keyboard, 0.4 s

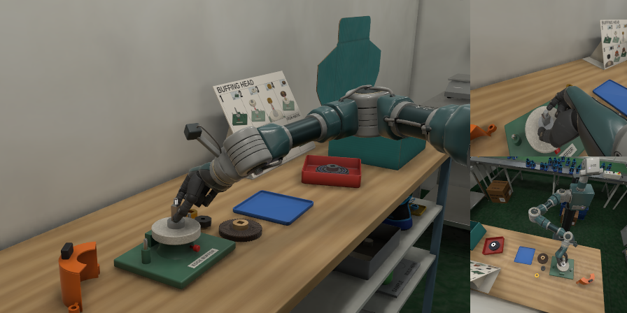R -113 430 1013, -56 82 -10, -16 1 99, 24, tips 15 20 124, 15 74 125, 7 44 73, -10 40 65, -21 39 59. Base. Camera 538, 0 29 96, 100 -1 0

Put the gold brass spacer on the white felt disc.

> d1 r49 w30 z5 thumb 0 -4 0 index 0 4 0 middle -1 0 1 ring 0 -1 1 little 0 -1 1
